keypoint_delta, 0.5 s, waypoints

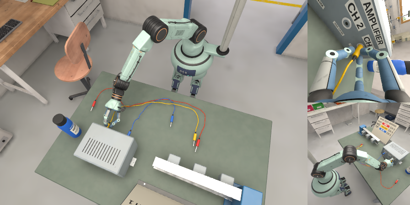R -327 927 392, -35 42 -84, -87 -47 12, 15, tips 0 -20 147, 11 6 145, -11 9 146. Base. Camera 1005, -6 87 49, 100 7 0

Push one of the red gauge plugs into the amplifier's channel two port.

R501498501508505499491495501t500497500i508505501m492503500 B500500500
